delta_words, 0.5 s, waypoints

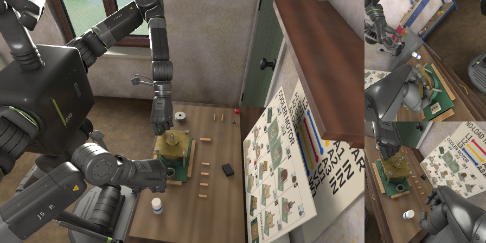R -103 580 334, 0 100 0, 89 1 45, 9, tips 17 30 106, 18 65 108, 6 43 74, -10 40 66, -21 39 59. L -93 640 598, 13 99 -2, 17 -1 98, 3, tips 17 -33 107, 18 -57 108, 6 -45 62, -10 -42 56, -22 -42 51. Base. Camera 744, -2 70 71, 100 3 0

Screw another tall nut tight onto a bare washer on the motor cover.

R right 0 open 1t500500500i501501500m500500500r500500500l500500500 L left 2 down 1 near 1 cw 35 close 3t500493496i501508495m500500500r500500500l500500500 B500500500
